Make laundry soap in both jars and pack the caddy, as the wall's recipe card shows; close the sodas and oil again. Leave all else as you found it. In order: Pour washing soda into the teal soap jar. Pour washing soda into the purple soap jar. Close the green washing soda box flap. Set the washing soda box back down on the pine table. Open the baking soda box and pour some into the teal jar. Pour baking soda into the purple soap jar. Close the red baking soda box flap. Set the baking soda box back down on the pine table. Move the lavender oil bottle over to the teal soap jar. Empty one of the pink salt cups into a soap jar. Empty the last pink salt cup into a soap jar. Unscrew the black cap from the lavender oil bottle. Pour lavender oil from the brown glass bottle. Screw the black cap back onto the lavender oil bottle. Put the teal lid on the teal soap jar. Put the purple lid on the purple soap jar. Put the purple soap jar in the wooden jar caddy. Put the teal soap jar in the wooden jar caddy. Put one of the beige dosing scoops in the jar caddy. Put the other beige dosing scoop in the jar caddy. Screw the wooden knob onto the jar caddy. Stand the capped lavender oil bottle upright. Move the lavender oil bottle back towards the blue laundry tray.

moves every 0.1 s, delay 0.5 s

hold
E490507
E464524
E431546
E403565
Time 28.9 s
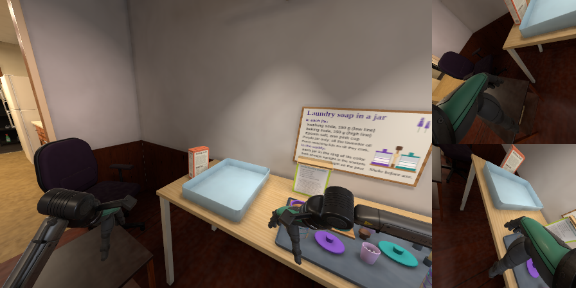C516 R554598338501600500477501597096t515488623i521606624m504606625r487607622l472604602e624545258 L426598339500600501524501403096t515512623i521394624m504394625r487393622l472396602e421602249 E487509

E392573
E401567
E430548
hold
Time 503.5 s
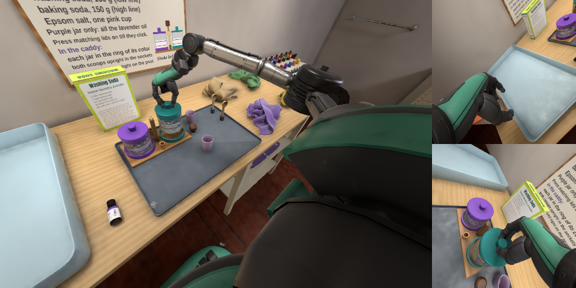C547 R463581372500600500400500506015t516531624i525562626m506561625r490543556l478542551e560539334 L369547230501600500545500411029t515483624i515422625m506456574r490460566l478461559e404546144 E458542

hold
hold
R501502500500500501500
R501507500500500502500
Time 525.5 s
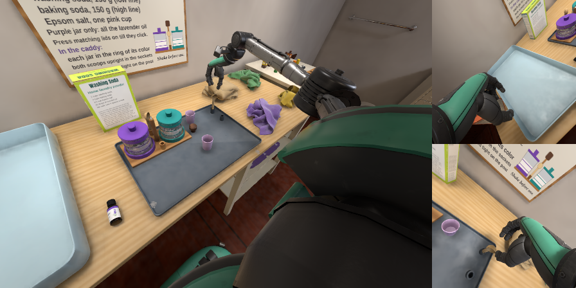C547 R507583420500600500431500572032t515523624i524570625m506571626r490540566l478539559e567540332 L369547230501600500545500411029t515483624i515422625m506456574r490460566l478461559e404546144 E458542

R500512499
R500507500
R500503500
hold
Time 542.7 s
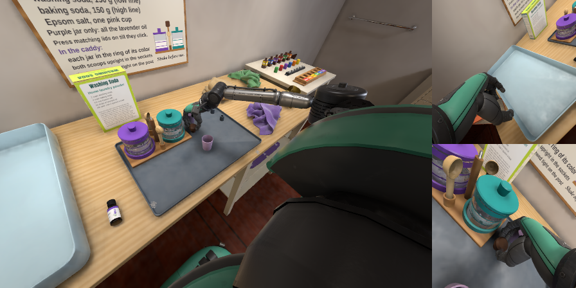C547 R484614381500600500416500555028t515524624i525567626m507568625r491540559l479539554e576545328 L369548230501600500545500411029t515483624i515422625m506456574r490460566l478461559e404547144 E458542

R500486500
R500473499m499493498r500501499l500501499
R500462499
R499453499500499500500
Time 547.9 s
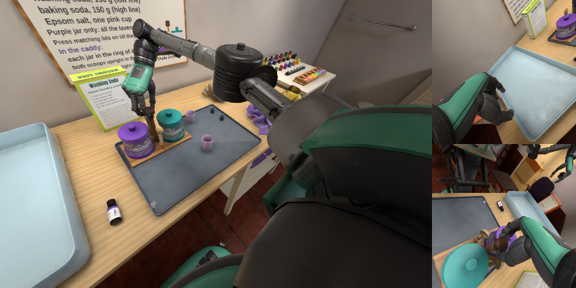C547 R449580360500600500473500404027t514525624i523567626m506567625r490543556l478542551e513532331 L369547230501600500545500411029t515483624i515422625m506456574r490460566l478461559e404546144 E458542

R500501501500540500500t502518495
R501500501500549500500
R502499500500551500500t501517496m500493498
R501500500501551500500t501515496i498490497
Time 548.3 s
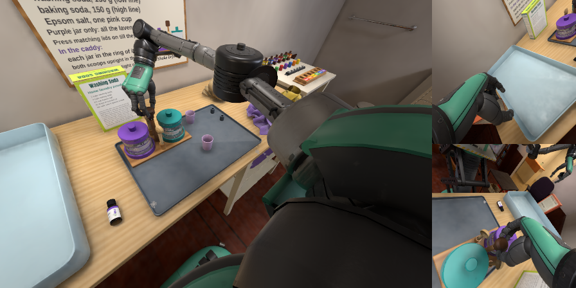C547 R449581360500600500471500404027t514525624i523567626m506567625r490543556l478542551e514532332 L369547230501600500545500411029t515483624i515422625m506456574r490460566l478461559e404546144 E458542

R500500500501551500500m500494498
R501500500501551500500t502515497
R501500501501551500500
R501500501500550500500t502517496m499493498
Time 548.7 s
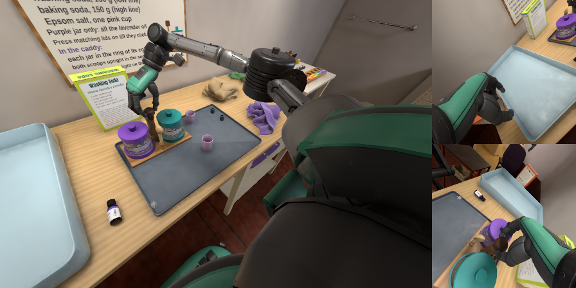C547 R449581360501600500418501442028t514525624i524567626m507568625r490543556l478542551e538534337 L369547230501600500545500411029t515483624i515422625m506456574r490460566l478461559e404546144 E458542

R501500501500550500500
R500501501501551500500
R500501501501551500500t502515496
R500501501501551501500
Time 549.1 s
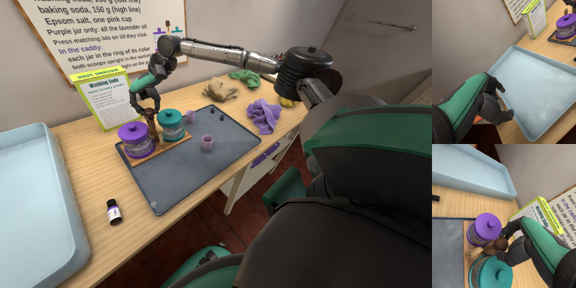C547 R449581360502600500401502514028t514525625i524567625m507568625r490543556l478542551e553531336 L369547230501600500545500411029t515483624i515422625m506456574r490460566l478461559e404546144 E458542

R500501501500551501500
R500501501500551500500
R500501501500550499500t502518496i498490498
R500501500500550500500t503519495
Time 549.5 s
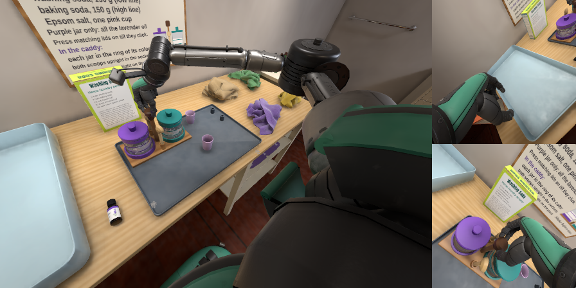C547 R449581360501600499437501577028t514525625i524567625m506568625r490543556l478542551e550528337 L369547230501600500545500411029t515483624i515422625m506456574r490460566l478461559e404546144 E458542

R500501500500551500500
R500501500499551500500t503518496
R500502500499547500500t503517496i499491498m501495498
R500502500499529499500t503516497i499492498
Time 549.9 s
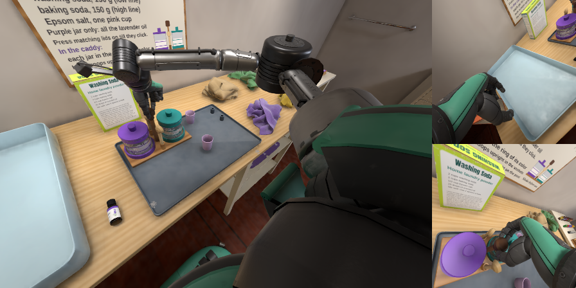C547 R449581360499600499507501600028t514524624i524566625m506567625r490543556l478542551e533528336 L369547230501600500545500411029t515483624i515422625m506456574r490460566l478461559e404546144 E458542

R500501500499511499500t504515497m500496499
Rt504514497
Rt504513497i498493498m500496499
hold
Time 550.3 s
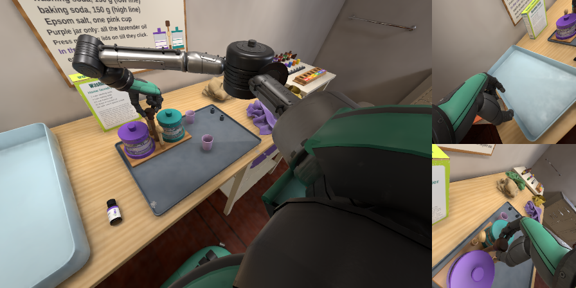C547 R449582360498600500572501569028t513524624i524566626m506567625r490543556l478542551e515532332 L369547230501600500545500411029t515483624i515422625m506456574r490460566l478461559e404546144 E458542

R499502500500499501500t502508499i499496499m500498499e501496500
R499501500500497501500t500502500i500499500m500499500e502494501
R499501500500490500500t500499500i501500500m500501500e507488502
R499501501499473500500t500499500i500501500m500501500e521481507
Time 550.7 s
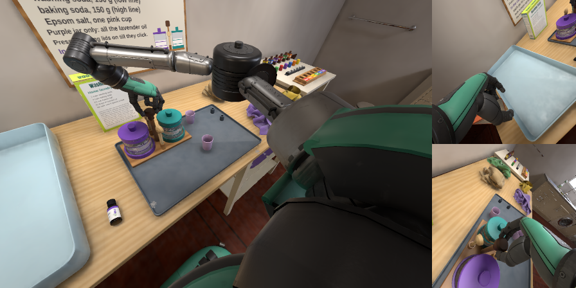C547 R449582360499600500579500562028t514524625i524567626m506567625r490543556l478542551e513531331 L369547230501600500545500411029t515483624i515422625m506456574r490460566l478461559e404546144 E458542

R500500501499457500500t500498500i500502500m500502500e533479510
R501501499499451500500t500498500i500503500m500502500
R501499499500450500500t500494500i500508500m500506500r500499502l500499501
R501500500500450500500t500495500m500506500r500496504l501497503
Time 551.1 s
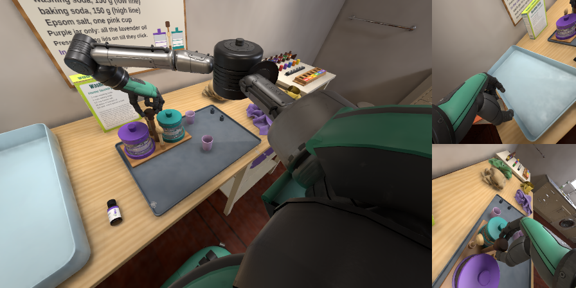C547 R449582360499600500574500567030t514523625i524568626m506568625r490543556l478542551e514529331 L369548230501600500545500411029t515483624i515422625m506456574r490460566l478461559e404547144 E458542

R500499500500451500500t501497500r500499505l501498505
R499499500500451501500t501500500r500499503l500499503
R500500500499450501500r500501504l500500502
R500499500499450501500l500500502
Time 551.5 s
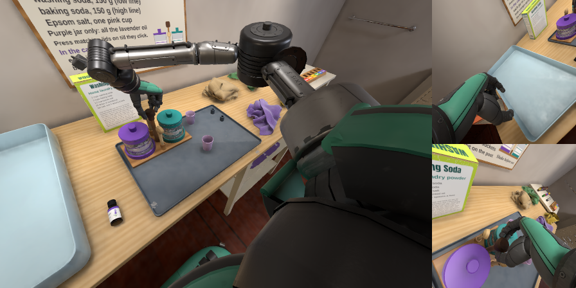C547 R449583360500600499515501599037t514519625i524572626m506572626r490543556l478542551e530524336 L369548230501600500545500411029t515483624i515422625m506456574r490460566l478461559e404547144 E458542

R500499500500451501500r500501503e523504498
R500499501500453501500r500500502l500500502
R500499502499456501500
R499498501499457501500r500499501l500500502
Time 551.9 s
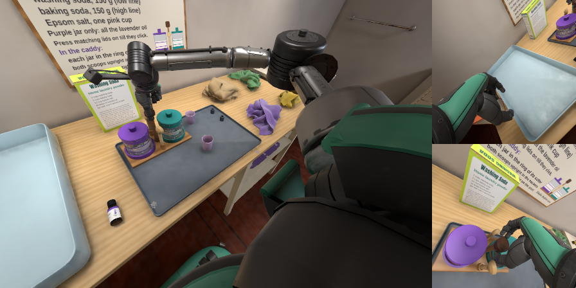C547 R449583360501600499444502583045t515517625i524577626m506576626r490541561l478539555e548526337 L369548230501600500545500411029t515483624i515422625m506456574r490460566l478461559e404547144 E458542

R499499500499457501500r500499501
R500500500500455500500l501500501
R500500500500452500500r500499501
R499499500500450501500e458506500
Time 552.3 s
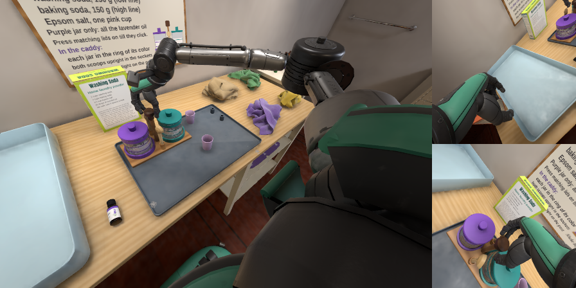C547 R449582360502600500404502527044t515517625i524577626m506576626r490541564l478539558e554528336 L369547230501600500545500411029t515483624i515422625m506456574r490460566l478461559e404547144 E458542

R499499500500449501500
R500499500500450500500
R500501499500450499500e434495483
R500500499500463500500
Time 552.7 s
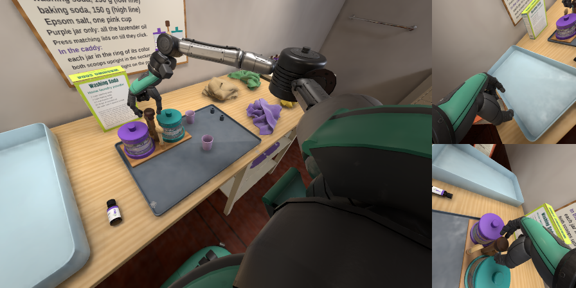C547 R449582360502600500408502461044t515517625i524577626m506576626r490540566l479539559e544534337 L369547230501600500545500411029t515483624i515422625m506456574r490460566l478461559e404546144 E458542

R500498500501483500500
R502499501501496499500
hold
Rt500502500i500498500m500499500
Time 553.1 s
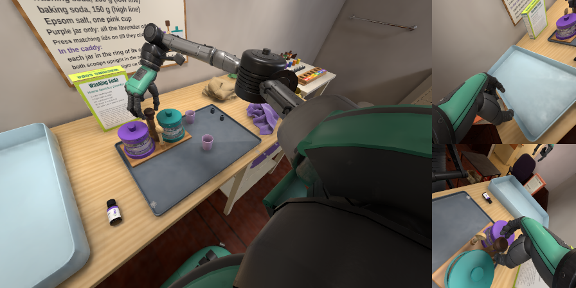C547 R449582360500600500459500409044t515517625i524577626m506576626r490540566l479539559e520534333 L369547230501600500545500411029t515483624i515422625m506456574r490460566l478461559e404546144 E458542

R499500500500501499500t500506500i500493500m500494500
R499500500500503500500
R500500500500506500500t500506500i500493500m500494500
R501500500500510500500t500506500m500495500
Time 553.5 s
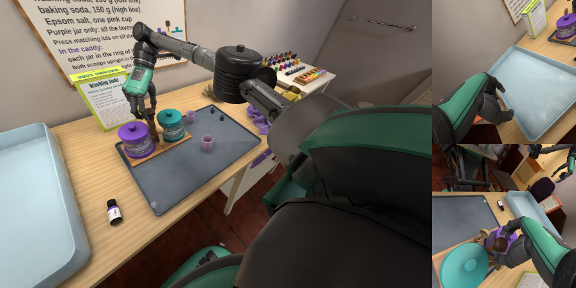C547 R449582360500600500474500404044t515517625i524577626m506576626r490540566l479539559e513533331 L369547230501600500545500411029t515483624i515422625m506456574r490460566l478461559e404546144 E458542

R501500500501522500500t500505499i499497499m500498499
R500500500501538500500t501511497i499494498m500497498r500500498l500500498
R501500500500548500500t503516495i498491497m500495497r500500497
R501499500499551501500t503516496l501500497
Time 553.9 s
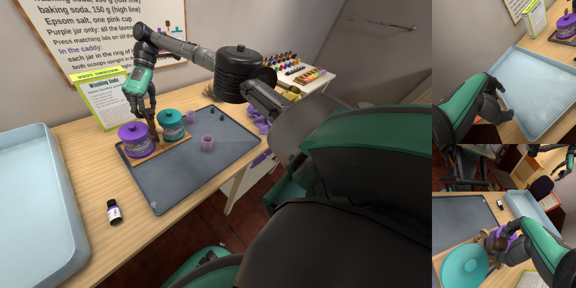C547 R449582360500600500469500405033t515522625i524570626m506570626r490540566l479539559e515533332 L369548230501600500545500411029t515483624i515422625m506456574r490460566l478461559e404546144 E458542

R501499499500552501500t504517496i499490498m500493499r500500497
R500499499500552500500r500500497l501500498
R500499499500552500500m500493498r500500497l500500498
R500500499500552501500r500500497l500500498
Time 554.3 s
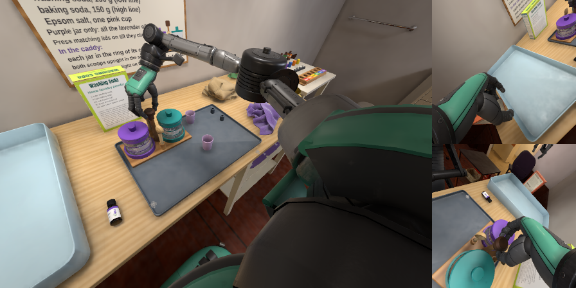C547 R449582360502600501427502431028t513524624i524568625m506568624r490540564l479539558e534534336 L369547230501600500545500411029t515483624i515422625m506456574r490460566l478461559e404546144 E458542

R500500498500552501500
R499500498500552500500t505517496r500501497l500501498
R499500500500552500500
R499499500501552500500
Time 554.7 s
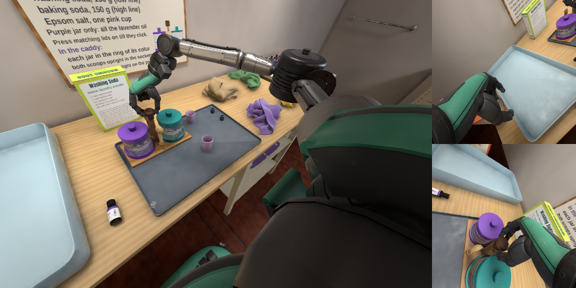C547 R449582360502600500400502502028t513524624i524568626m506567625r491540561l479539555e551532336 L369547230501600500545500411029t515483624i515422625m506456574r490460566l478461559e404546144 E458542

R499499500501552500500r499501499l500501499
R498499500501552500500
R498499500500552500500
R498499501500552500500t506518495r500501499l500501499
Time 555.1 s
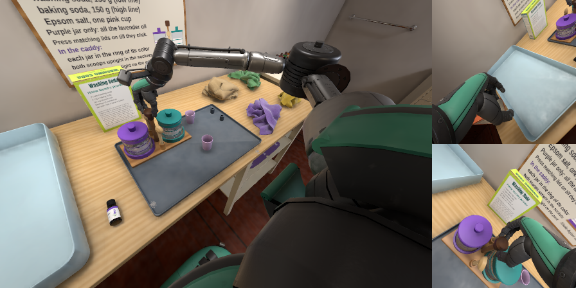C547 R449582360500600498429502571028t513524624i524568626m506567625r491540558l479540553e551529336 L369547230501600500545500411029t515483624i515422625m506456574r490460566l478461559e404546144 E458542

R499499501500552500500
R499499500500552500500
R499499500500552499500m499495498r500502499
R500499500500537499500
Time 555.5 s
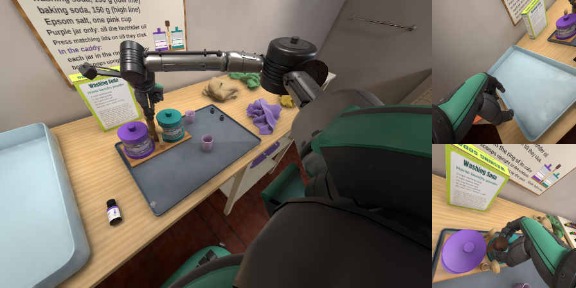C547 R449582360498600498499502600028t514524624i524567626m506567624r490541557l479541552e536529337 L369547230501600500545500411029t515483624i515422625m506456574r490460566l478461559e404546144 E458542

R500499500501516499500
hold
hold
Re499495500
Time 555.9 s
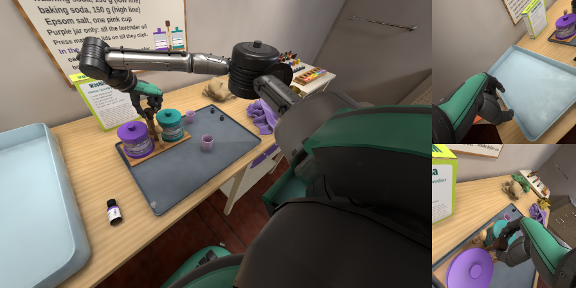C547 R449582360496600500569503573028t515524624i524568626m506566624r490542556l478542551e517532333 L369547230501600500545500411029t515483624i515422625m506456574r490460566l478461559e404546144 E458542

Rt503515496m500496499
R500499501500499500500t501506499i499496499m500498500
R500499501499495500500t500499500i500501500m500501500e503493501
R500498501500480500500t500499500e515481505
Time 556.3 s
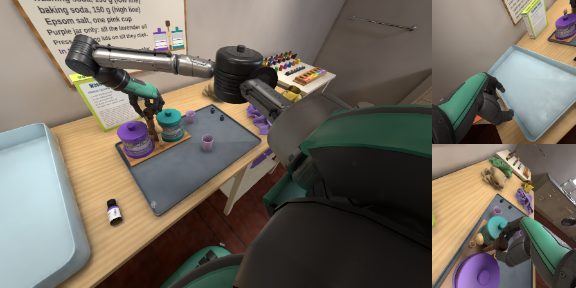C547 R449582360497600501578502563028t515524624i524568626m506566624r490543555l478542551e514533331 L369547230501600500545500411029t515483624i515422625m506456574r490460566l478461559e404546144 E458542

R500499501500463500500t500499500i500502500m500502500e529479509
R501500500500453499500t500498500i500502500m500502500
R501500500500450499500t500496500i500505500m500505500
R501500500499451500500t500495500i500507500m500507500r500499502l500499501
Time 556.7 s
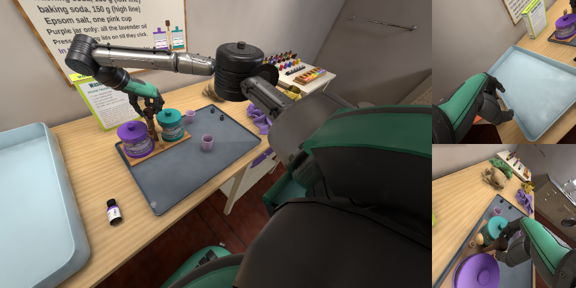C547 R449582360497600501576502565030t515523624i524569626m506567625r490543555l478542551e514531332 L369547230501600500545500411029t515483624i515422625m506456574r490460566l478461559e404546144 E458542

R500500500499451500500t500497500i500505500r500498506l501498505
R500499500500450500500m501503501r500498504l500498504e542502502
R500500500500450500500r500498506l500498506
R500499500500451501500r500499505l500499504
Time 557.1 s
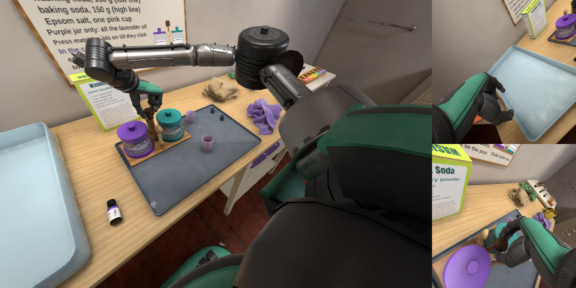C547 R449582360498600499522501598036t515520624i524572626m506570625r490543555l478542551e529525336 L369547230501600500545500411029t515483624i515422625m506456574r490460566l478461559e404546144 E458542

R500500501500451501500l501500504
R500500501500453501500m500501500e517503498
R500499501499455501500r500500501
R499499501499456501500r500500501
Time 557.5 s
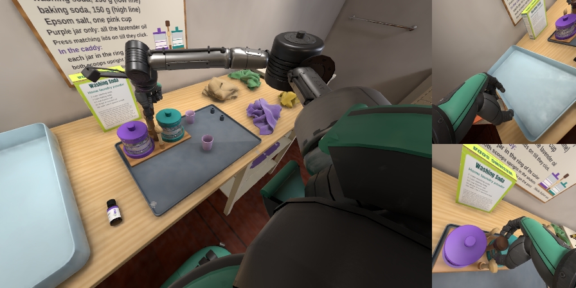C547 R449582360501600498450502586044t515517624i524576626m506576625r490541561l478539556e547527337 L369548230501600500545500411029t515483624i515422625m506456574r490460566l478461559e404547144 E458542

R499499501500456501500
R500500500500454501500
R500500500500452500500
R500500500500451500500
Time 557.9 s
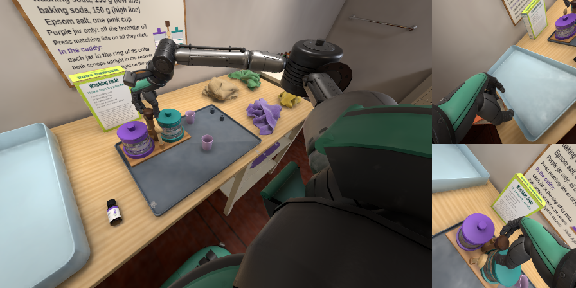C547 R449582360501600499406501533044t515517624i524576626m506576626r490540565l479539560e554529336 L369548230501600500545500411029t515483624i515422625m506456574r490460566l478461559e404547144 E458542

R499500500500450501500e451503498
R499500500500450501500
R500499500500451500500
R500499499500458500500e440493482
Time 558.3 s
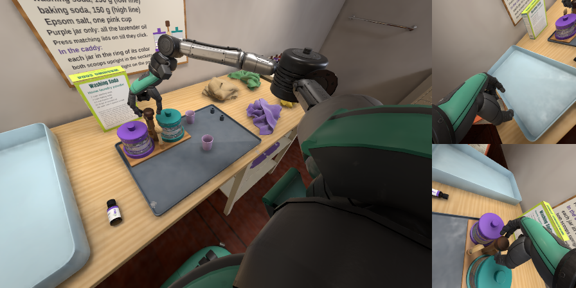C547 R449582360501600500406501466044t515517624i524576626m506577626r490540566l479539560e545534337 L369547230501600500545500411029t515483624i515422625m506456574r490460566l478461559e404547144 E458542

R500499499501476500500
hold
R502500501501499499500
hold
